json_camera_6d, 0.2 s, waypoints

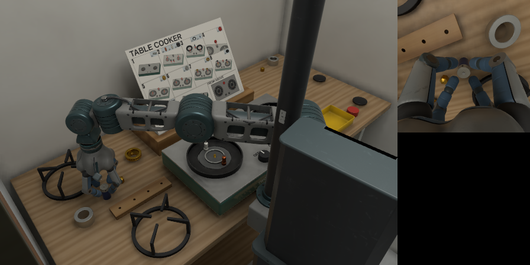R -289 161 1036, 2 77 64, -90 -27 36, 37, tips 0 -28 158, 28 0 157, 0 28 158, -28 0 157. Base. Camera 832, -2 -77 -64
{"arm": {"position": [-0.289, 0.161, 1.036], "rotation": [-0.444, 0.579, -0.683, -0.896, -0.267, 0.356], "gripper": 0.037, "thumb": [0.000, -0.028, 0.158], "index": [0.028, 0.000, 0.157], "middle": [0.000, 0.028, 0.158], "ring": [-0.028, 0.000, 0.157]}, "base": [0.000, 0.000, 0.000]}

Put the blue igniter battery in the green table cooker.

{"arm": {"position": [-0.289, 0.161, 1.037], "rotation": [-0.445, 0.578, -0.684, -0.895, -0.269, 0.355], "gripper": 0.037, "thumb": [0.000, -0.028, 0.157], "index": [0.028, 0.000, 0.157], "middle": [0.000, 0.028, 0.157], "ring": [-0.028, 0.000, 0.157]}, "base": [0.000, 0.000, 0.000]}
